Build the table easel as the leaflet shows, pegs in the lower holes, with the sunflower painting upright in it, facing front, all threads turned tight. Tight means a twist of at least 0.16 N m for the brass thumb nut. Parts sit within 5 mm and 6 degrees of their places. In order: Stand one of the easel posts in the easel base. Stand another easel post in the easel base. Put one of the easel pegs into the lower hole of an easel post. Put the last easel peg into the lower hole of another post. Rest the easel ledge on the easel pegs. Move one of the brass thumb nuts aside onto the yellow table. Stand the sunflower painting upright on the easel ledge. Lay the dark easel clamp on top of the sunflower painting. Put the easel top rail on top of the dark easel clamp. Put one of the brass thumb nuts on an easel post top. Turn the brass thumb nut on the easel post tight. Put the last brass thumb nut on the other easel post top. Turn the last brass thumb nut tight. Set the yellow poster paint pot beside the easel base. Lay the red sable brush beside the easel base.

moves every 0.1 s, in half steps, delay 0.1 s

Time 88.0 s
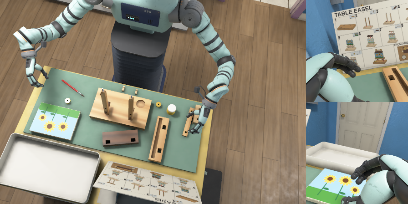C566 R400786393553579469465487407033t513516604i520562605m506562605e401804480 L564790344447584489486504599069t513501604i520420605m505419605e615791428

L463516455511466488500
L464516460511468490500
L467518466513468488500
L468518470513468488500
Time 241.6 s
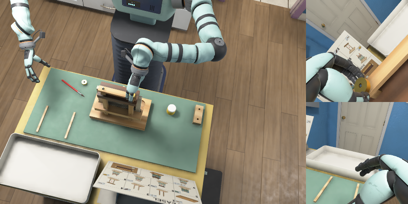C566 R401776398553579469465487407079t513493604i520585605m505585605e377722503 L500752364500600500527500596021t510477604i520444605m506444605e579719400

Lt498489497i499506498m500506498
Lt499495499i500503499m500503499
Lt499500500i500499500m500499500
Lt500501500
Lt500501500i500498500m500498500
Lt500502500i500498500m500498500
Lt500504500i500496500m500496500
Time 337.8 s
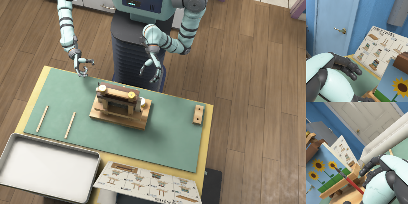C566 R450797416593500462462504408034t513507593i513572594m506537562e407789526 L516775397448551431421500561045t513490605i520432605m505432605e568806465

hold
hold
hold
hold
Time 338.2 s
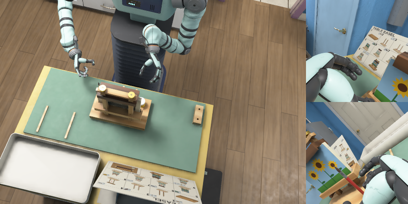C566 R450798416593500462462504408034t513507593i513572594m506537562e407789526 L516775397448551431421500561045t513490605i520432605m505432605e568806464

hold
hold
hold
hold
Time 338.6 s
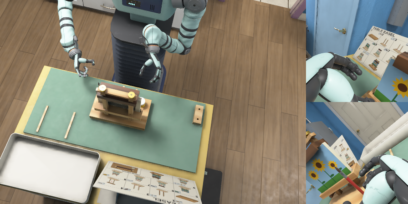C566 R450798416593500462462504408034t513507593i513572594m506537562e407789526 L516775397448551431421500561045t513490605i520432605m505432605e568806465

hold
hold
hold
hold
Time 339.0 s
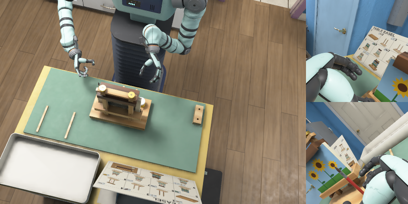C566 R450798416593500462462504408034t513507593i513572594m506537562e407789526 L516775397448551431421500561045t513490605i520432605m505432605e568806465

done
